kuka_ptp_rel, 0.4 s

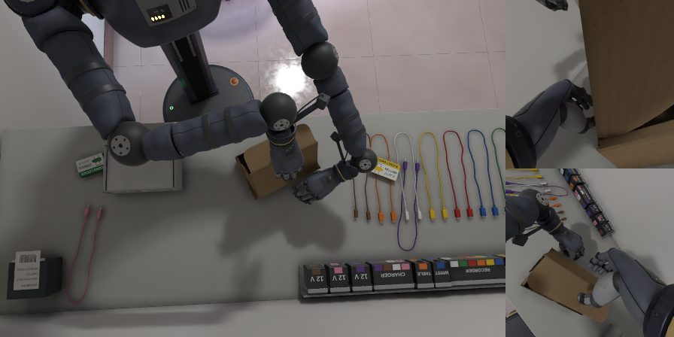R joints 78 -3 -77 79 52 -95 74, 525 126 1047, -23 0 -97, 97 3 -23, 56, tips 15 11 125, 21 82 126, 4 83 126, -12 83 122, -28 86 109. L joints 55 16 -34 19 -79 82 79, 620 163 852, -5 -42 -91, -15 90 -41, 20, tips 15 -29 125, 21 -65 126, 4 -65 125, -12 -65 122, -28 -68 109. Torso joints 772. Base. Camera 614 -19 1778, -12 7 -99, 41 91 1

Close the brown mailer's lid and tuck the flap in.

R: PTP_REL {A1 -0.02, A2 0.27, A3 -1.98, A4 0.14, A5 0.46, A6 1.60, A7 1.08}
L: PTP_REL {A1 -2.95, A2 1.38, A3 0.11, A4 6.13, A5 0.10, A6 -1.25, A7 2.84}
L: GRIP(20.2)
